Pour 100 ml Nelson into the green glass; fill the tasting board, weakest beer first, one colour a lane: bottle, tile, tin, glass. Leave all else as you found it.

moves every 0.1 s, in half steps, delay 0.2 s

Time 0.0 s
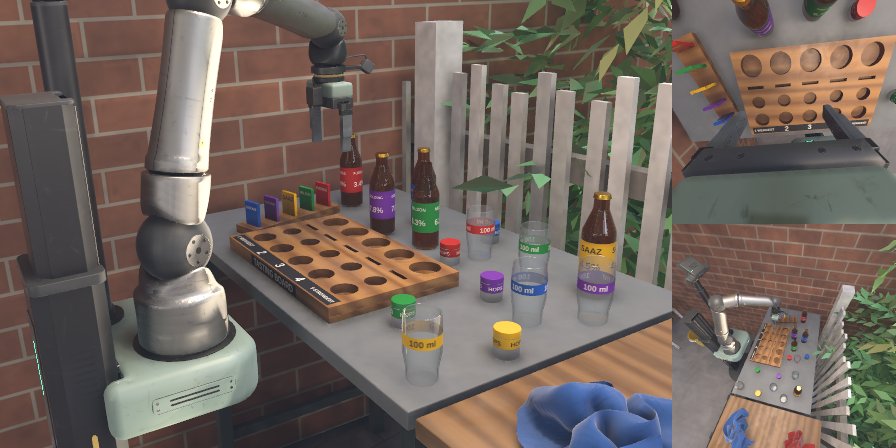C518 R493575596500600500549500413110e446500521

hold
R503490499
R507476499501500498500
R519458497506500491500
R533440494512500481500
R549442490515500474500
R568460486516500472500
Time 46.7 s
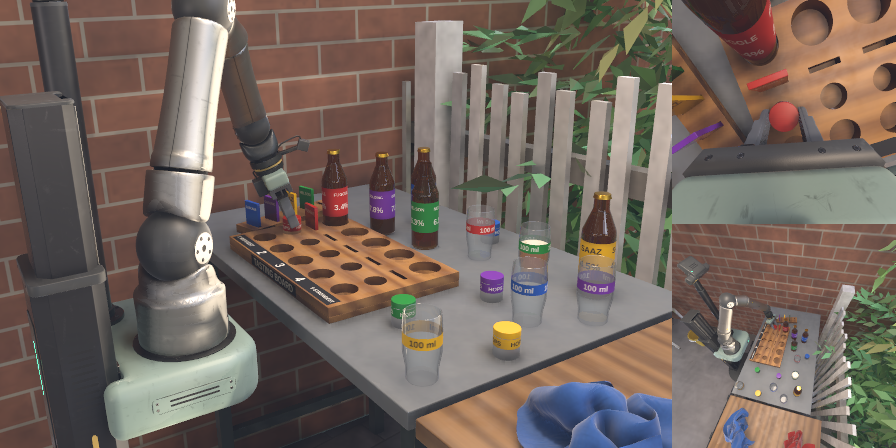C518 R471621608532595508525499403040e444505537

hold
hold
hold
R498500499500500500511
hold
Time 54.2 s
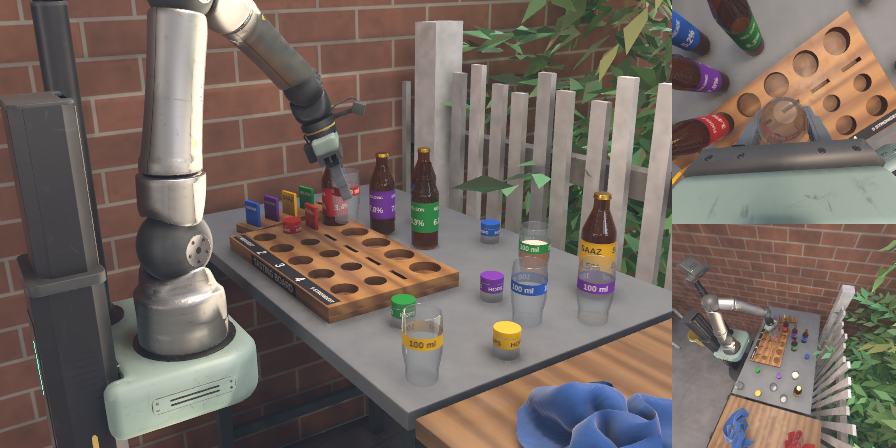C518 R501597582535594500499500400055e440498514

R395508525
R397514532
R407522545
R418528556
R437532555
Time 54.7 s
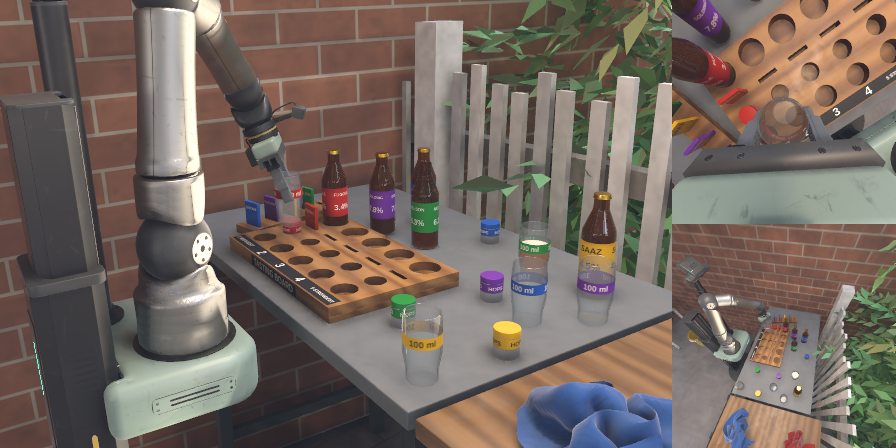C518 R469600589535594499499500400055e435497513

R457530548
R478528528
R494524510
R500514500
hold
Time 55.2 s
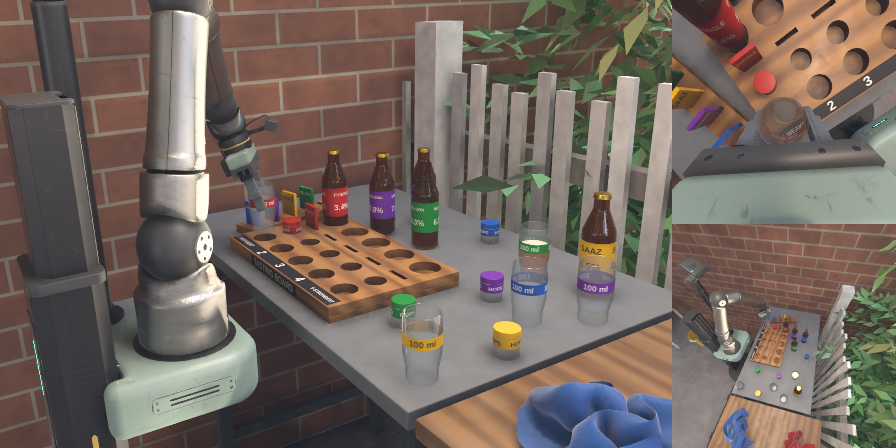C518 R456607600535594499499500400055e437500527

hold
hold
hold
R502502501
R503504499
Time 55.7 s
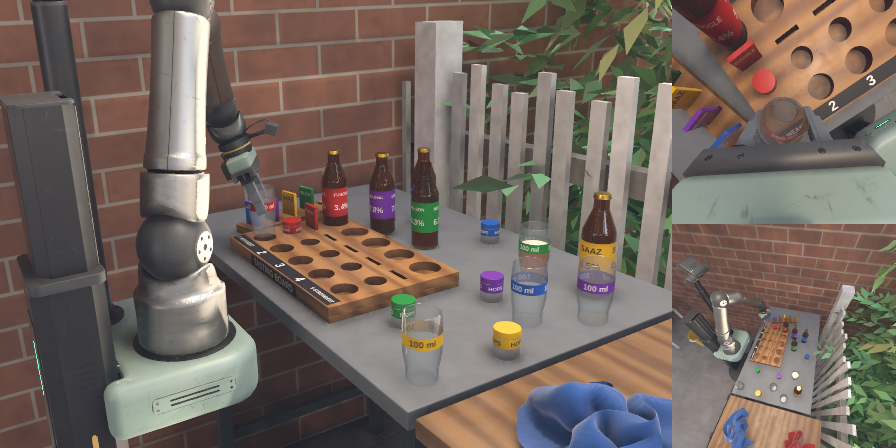C518 R456609600534594500499500400055e438500528

R503506499
R501508498
R500510500
R500508500
R500508500
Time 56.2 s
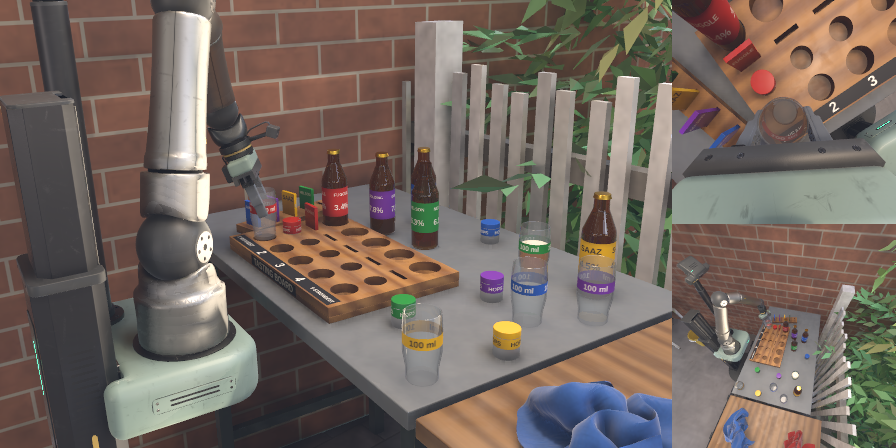C518 R457611600534594499499500400055e438501529

R500510500
R500510500
R500510500
R498510499
R500508500
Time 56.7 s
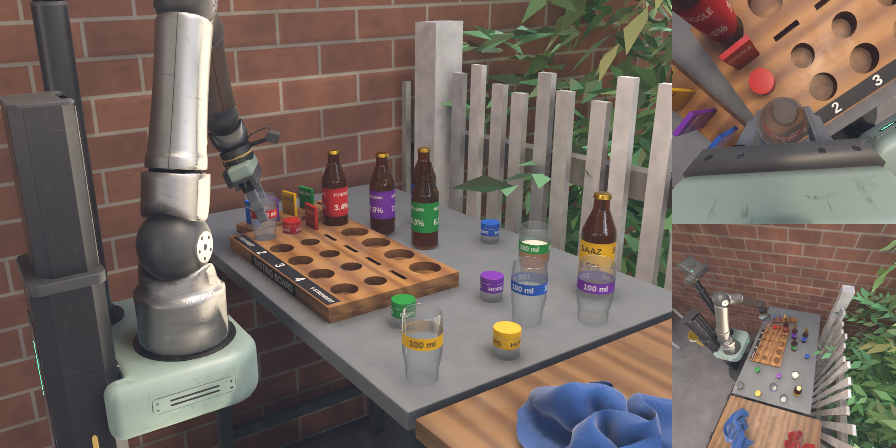C518 R457614600534594500499500400055e439501530

R500506500
hold
hold
R500500500500500500511
hold
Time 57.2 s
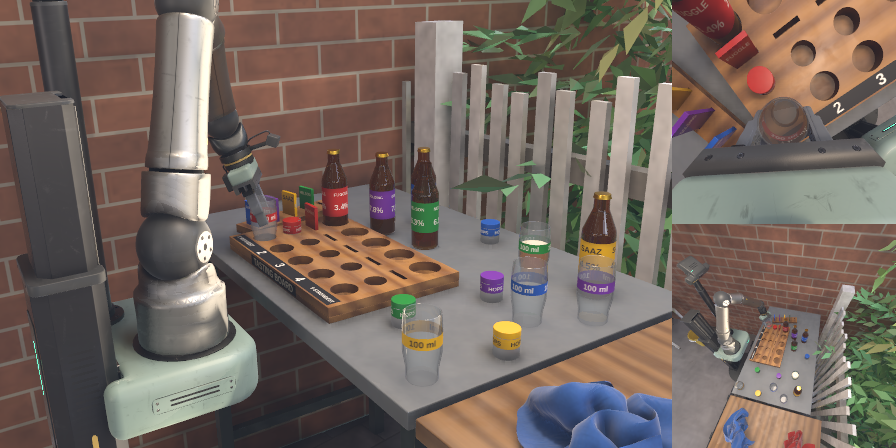C518 R457615600534594499499500400055e439502532

hold
hold
hold
hold
R500496500
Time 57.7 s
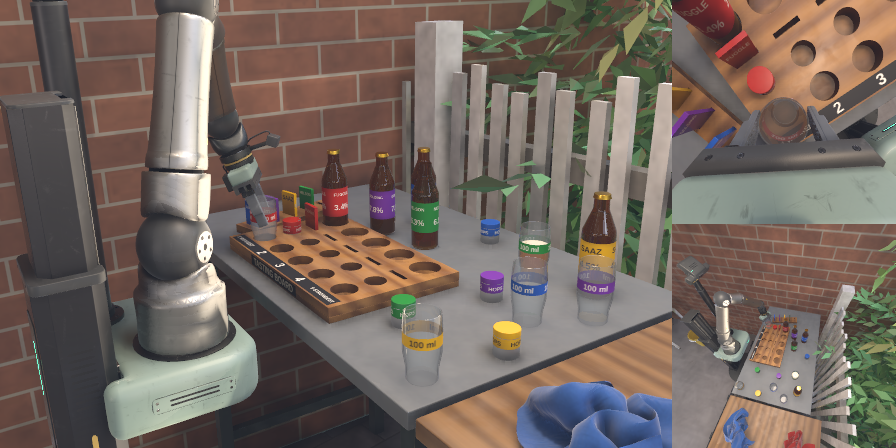C518 R457615600534594499499500400066e439502532

R500480500
R500462500
R500444500
R503434499
R514446493
